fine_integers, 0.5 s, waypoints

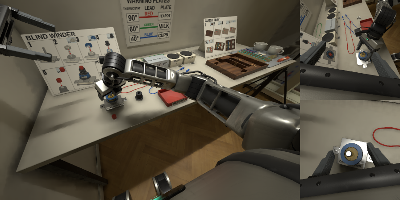R 515 17 918, 49 25 -83, 46 -89 1, 78. L 538 131 1143, 10 -87 -48, -90 13 -42, 110. Camera 115 -30 1234, 65 -26 -71, -37 -93 0
51539,1685,91813,-28106,-6831,-8487,7778,53799,13110,114273,13147,-19552,12433,11000

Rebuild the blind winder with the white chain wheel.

51567,1638,90489,-28027,-6803,-8545,7777,53789,13119,114272,13148,-19546,12430,11000
